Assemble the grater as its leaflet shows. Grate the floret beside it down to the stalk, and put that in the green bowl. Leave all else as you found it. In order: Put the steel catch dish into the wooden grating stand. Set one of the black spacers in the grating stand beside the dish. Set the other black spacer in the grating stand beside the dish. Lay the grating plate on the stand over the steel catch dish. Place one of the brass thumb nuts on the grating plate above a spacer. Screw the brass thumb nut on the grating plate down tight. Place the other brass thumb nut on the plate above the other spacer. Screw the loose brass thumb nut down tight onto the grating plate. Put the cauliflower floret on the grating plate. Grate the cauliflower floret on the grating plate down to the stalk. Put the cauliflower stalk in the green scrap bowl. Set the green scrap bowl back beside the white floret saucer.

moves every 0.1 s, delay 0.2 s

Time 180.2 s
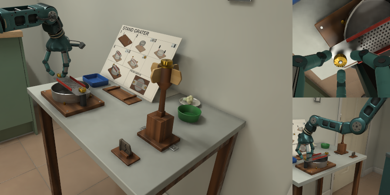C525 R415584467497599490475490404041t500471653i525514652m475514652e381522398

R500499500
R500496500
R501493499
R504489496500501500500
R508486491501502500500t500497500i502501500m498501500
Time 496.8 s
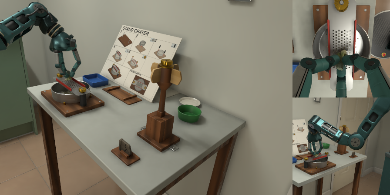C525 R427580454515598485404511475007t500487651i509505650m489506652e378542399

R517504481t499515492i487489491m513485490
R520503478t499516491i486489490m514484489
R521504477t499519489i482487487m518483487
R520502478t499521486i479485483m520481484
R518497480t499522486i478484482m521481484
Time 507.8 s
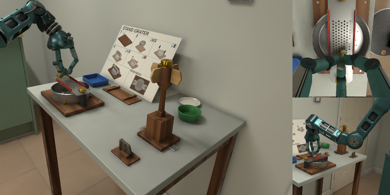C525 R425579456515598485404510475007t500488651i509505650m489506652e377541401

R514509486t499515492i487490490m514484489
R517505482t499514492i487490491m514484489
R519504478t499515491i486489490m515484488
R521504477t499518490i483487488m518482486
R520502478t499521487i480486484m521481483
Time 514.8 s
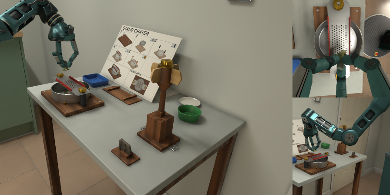C525 R425570456513595471403505476008t500488651i509505650m489507652e379537408

R500486501482503502500t499511494i492493495m512486491
R500491500489502501500t499511494i492493495m512486491
R500496500495501500500t499511494i492493495m512486491
Rt499511494i492493495m512486490
Rt499511494i492493495m512486490
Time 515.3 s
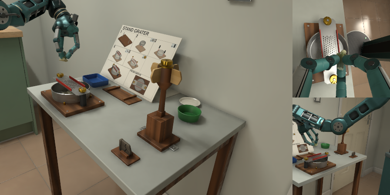C525 R425561457508581442402496481008t500488651i509505650m489507652e383524424

Rt499511494i492493494m512486490
R500501500t499511494i491493494m512486490
R500504499504499500500t499511494i491493494m512486490
R500509498509498499500t499512494i491493494m513485490
R500518497517497499500t499512494i490493494m513485490
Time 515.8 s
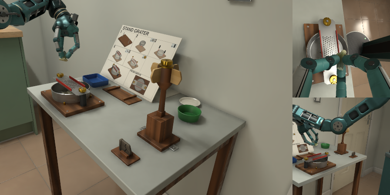C525 R425562457508582443402497481008t500488651i509505650m489507652e383524424

R500526498522496498500t499512494i490493494m514485490
R499530497523496498500t499512494i490493494m513485490
R499530497521497498500t499512493i490493494m513485489
R500524498516498499500t499512493i491493494m513485489
R500516499510499499500t499512494i491493495m513485490
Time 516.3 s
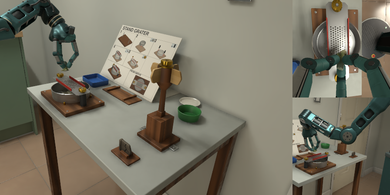C525 R425575456513596476403507475008t500488651i509505650m489507652e379538406

R500507500505499499500t499512494i490493494m514485490
R500503500t499512493i489492493m514485489
Rt499512493i489492493m514485489
R500500500t499512494i490493494m514485489
R501500499t499512494i490492494m514485489
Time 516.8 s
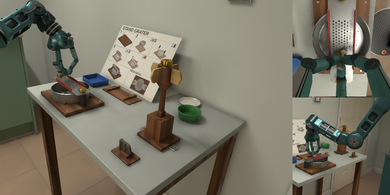C525 R425579456515598485404511475008t500488651i509505650m489507652e377541401

R505505494t499512493i489492493m514485488
R511509488t499512493i489492493m514485488
R515507483t499512493i490492493m514485489
R518503481t499513493i489492493m514485489
R520504478t499517491i484489489m519482485
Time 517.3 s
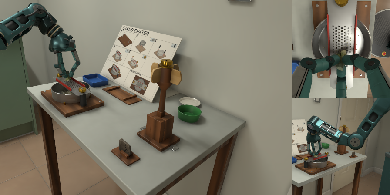C525 R428581453515598485404511475008t500488651i509505650m489506651e378542398

R521503477t499519489i480487486m522480482
R519500479t499522487i478486483m524480481
R515497484t499522487i478486483m524480480
R501499498t499522487i478486483m524480481
R487504513t499518489i481488486m521481483
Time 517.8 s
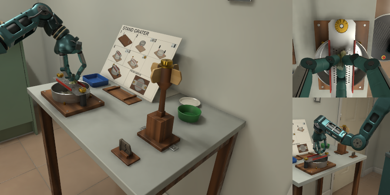C525 R437580444514598485404510475007t500488651i509505650m489506651e380544393

R478506523t499519488i479486484m524480480
R476503525t499518489i482488487m521481482
R477497525t499513493i487491492m516484488
R479496521t499515492i485490490m519482485
R491501510t499519489i481488487m523480481
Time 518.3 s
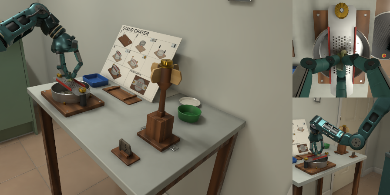C525 R430580451515598485404511475007t500488651i509505649m489506651e379543397

R505506495t499515492i486491491m517483487
R515507484t499515492i487491491m516483487
R519503480t499514492i487491492m516484488
R520503477t499517491i485490490m518482486
R521503477t499519489i482488487m520482485
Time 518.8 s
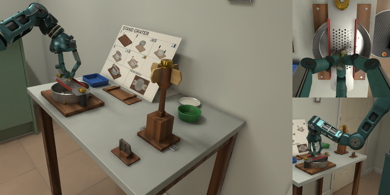C525 R429581452515598486404511475007t500487651i509505650m489506651e378542398

R519499479t499521487i479487484m522481482
R515496484t499521487i480487485m521481483
R502499498t499520487i480487485m522481482
R488505512t499518489i482488487m520482484
R478506522t499519489i480487485m523480481
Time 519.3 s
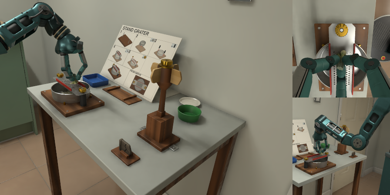C525 R438579444514598485404510475007t500488651i509505650m489506651e380544393

R474505526t499520488i479487484m525479478
R476498527t499519489i482488487m523480481
R479496522t499515492i485490490m519482484
R492501509t499518490i483489489m522480482
R506506494t499515492i487491492m517483486
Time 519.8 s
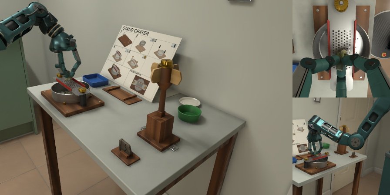C525 R427580454515598485404511475007t500488650i509505649m489507652e378542398

R515507484t499515492i487491492m517483486
R518503480t499515492i487491491m517483486
R520504478t499517490i484490489m519482485
R521504477t499520488i481488487m520481484
R521500478t499523485i479486483m524479481
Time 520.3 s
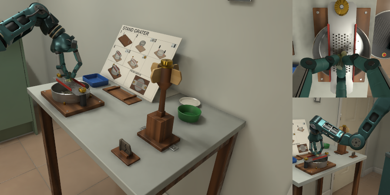C525 R431580450515598486404511475008t500487651i509505650m489506650e378543397

R515494484t499520487i481488486m520481484
R501497499500500500500t499519489i483489488m520481485
R486504513t499520488i481488487m521481483
R478506523t499522486i479486484m524479480
R477502526t499520488i482488487m522480482
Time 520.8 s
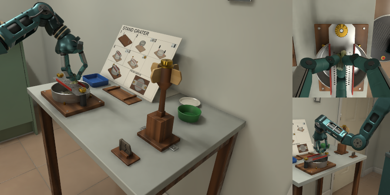C525 R437579444514598486404510475007t500488651i509505650m489506651e380544393

R477496525t499514492i487491491m516483487
R479496522t499516491i484490490m519481484
R491502509t499520488i482488487m522480481
R505507495t499516491i487491491m517483486
R515507484t499516492i487491492m516483487
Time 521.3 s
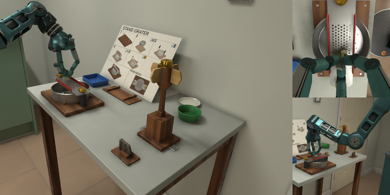C525 R426580456515598485404511475007t500488651i509505650m489506651e377542400

R519503480t499516491i487491492m516483487
R521503477t499518489i484489489m519482485
R521503477t499521488i482488487m520481484
R519500479t499523486i479486484m522480482
R514496484t499523486i479486484m522480482
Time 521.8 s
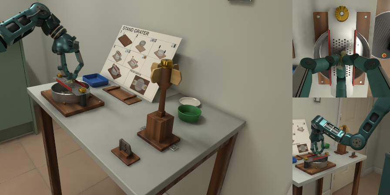C525 R433580448514598486404510475007t500487651i509505650m489506650e379543396

R502499497t499523486i479486484m522480482
R488504512t499521487i479487484m522480481
R479507522t499520487i480487485m523480481
R475505526t499520488i481487486m523479480
R477497526t499519489i483489489m521480483
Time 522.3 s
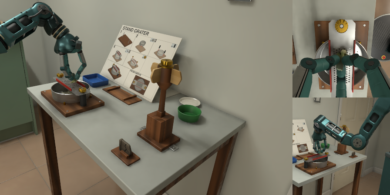C525 R433581448514598485404510475007t500488651i508505649m489506651e379543395

R478495523t499520488i481488486m523479480
R485496515t499521487i480487485m524479479
Rt499517490i486490490m518482485
Rt499514492i488492492m515483487
Rt499515492i488492493m515483488
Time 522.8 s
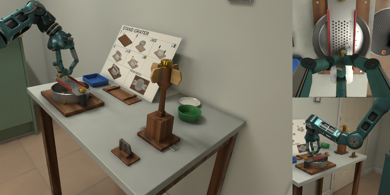C525 R425579457514598485404510475007t500488651i509505650m489506651e377541401

Rt499516491i488492492m515483487
Rt499516491i488491492m516483487
R503503497t499516491i488492492m515483487
R508508492t499516491i488492493m515483488
R513509486t499515491i489492493m515483488
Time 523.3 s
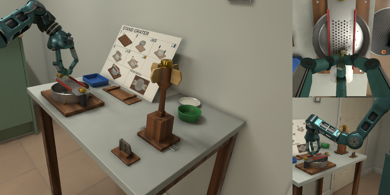C525 R425579456514598485404510475007t500487651i509505650m489506651e377541401

R517505482t499515491i489492493m515483488
R519503478t499516491i487491492m516483487
R521503477t499519489i484489489m519481485
R520501478t499521487i481487486m520480483
R518497481t499523485i479486484m522480482
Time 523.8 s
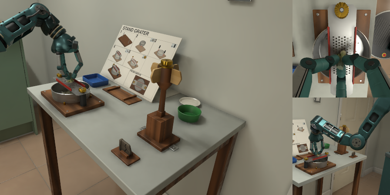C525 R432581449514598486404510475007t500487651i509505650m489506651e379543396

R509497490t499523485i479486484m523479481
R494501506t499520488i482488487m520481484
R482506518t499520488i481487485m522480482
R476506525t499521487i479486484m524479479
R477500526t499520487i482488487m521480482
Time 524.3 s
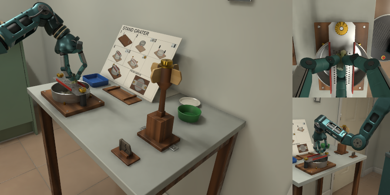C525 R434581446514598485404510475007t500488651i509505650m489506651e379544394

R477494525t499514492i488491492m516483487
R485498516t499517491i485489490m519481485
R498505502t499521488i482488487m521480482
R510509489t499523485i479486484m524479479
R517509480t499523486i480486485m524479480
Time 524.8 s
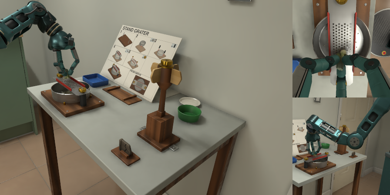C525 R426579455515598485404511475007t500488651i509505649m489506651e378542400

R521509476t499521487i480486485m522480482
R523502479t500518490m524486483
R520500479t500520488i477487483m526485481
R517495480t500521488i476486482m527485480
R509496490t500521487
